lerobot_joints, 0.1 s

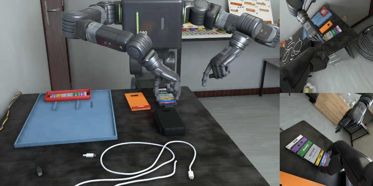R joints 99 16 -100 79 117 -52 -48, 501 68 774, 0 0 -100, -18 98 0, 34, tips 15 13 124, 15 81 125, 6 43 74, -10 41 64, -21 39 59. L joints 65 62 -47 107 95 -80 -35, 464 265 822, -3 11 -99, -29 95 11, 0, tips 33 -77 94, 28 -109 121, 6 -41 64, -10 -37 59, -22 -37 55. Torso joints 170. Base. Camera 1502 31 1161, -94 -6 -35, -6 100 -1
{"right_j1.pos": 98.5, "right_j2.pos": 15.5, "right_j3.pos": -99.6, "right_j4.pos": 79.1, "right_j5.pos": 117.1, "right_j6.pos": -51.7, "right_j7.pos": -48.0, "right_grip.pos": 36, "right_thumb_x.pos": 15.3, "right_thumb_y.pos": 12.8, "right_thumb_z.pos": 124.2, "right_index_x.pos": 14.7, "right_index_y.pos": 81.1, "right_index_z.pos": 125.1, "right_middle_x.pos": 6.5, "right_middle_y.pos": 43.3, "right_middle_z.pos": 74.2, "right_ring_x.pos": -9.8, "right_ring_y.pos": 40.9, "right_ring_z.pos": 64.2, "right_little_x.pos": -21.3, "right_little_y.pos": 39.2, "right_little_z.pos": 58.7, "left_j1.pos": 65.3, "left_j2.pos": 62.3, "left_j3.pos": -46.6, "left_j4.pos": 107.1, "left_j5.pos": 95.1, "left_j6.pos": -79.8, "left_j7.pos": -35.2, "left_grip.pos": 0, "left_thumb_x.pos": 33.2, "left_thumb_y.pos": -77.4, "left_thumb_z.pos": 94.5, "left_index_x.pos": 28.4, "left_index_y.pos": -109.4, "left_index_z.pos": 121.3, "left_middle_x.pos": 5.6, "left_middle_y.pos": -40.5, "left_middle_z.pos": 64.2, "left_ring_x.pos": -9.8, "left_ring_y.pos": -37.2, "left_ring_z.pos": 58.9, "left_little_x.pos": -22.1, "left_little_y.pos": -37.5, "left_little_z.pos": 54.6, "t1.pos": 169.7, "forward.pos": 0.0, "left.pos": 0.0, "turn_left.pos": 0.0}

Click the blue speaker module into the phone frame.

{"right_j1.pos": 98.5, "right_j2.pos": 15.5, "right_j3.pos": -99.6, "right_j4.pos": 79.1, "right_j5.pos": 117.1, "right_j6.pos": -51.7, "right_j7.pos": -48.0, "right_grip.pos": 35, "right_thumb_x.pos": 15.3, "right_thumb_y.pos": 12.8, "right_thumb_z.pos": 124.3, "right_index_x.pos": 14.5, "right_index_y.pos": 80.9, "right_index_z.pos": 125.1, "right_middle_x.pos": 6.5, "right_middle_y.pos": 43.1, "right_middle_z.pos": 74.1, "right_ring_x.pos": -9.8, "right_ring_y.pos": 39.9, "right_ring_z.pos": 65.8, "right_little_x.pos": -21.1, "right_little_y.pos": 39.3, "right_little_z.pos": 59.5, "left_j1.pos": 65.2, "left_j2.pos": 62.3, "left_j3.pos": -46.6, "left_j4.pos": 107.0, "left_j5.pos": 95.1, "left_j6.pos": -79.8, "left_j7.pos": -35.2, "left_grip.pos": 0, "left_thumb_x.pos": 33.3, "left_thumb_y.pos": -77.6, "left_thumb_z.pos": 94.4, "left_index_x.pos": 28.3, "left_index_y.pos": -109.5, "left_index_z.pos": 121.3, "left_middle_x.pos": 5.7, "left_middle_y.pos": -40.3, "left_middle_z.pos": 64.7, "left_ring_x.pos": -9.7, "left_ring_y.pos": -37.2, "left_ring_z.pos": 59.5, "left_little_x.pos": -21.6, "left_little_y.pos": -37.5, "left_little_z.pos": 54.6, "t1.pos": 169.7, "forward.pos": 0.0, "left.pos": 0.0, "turn_left.pos": 0.0}
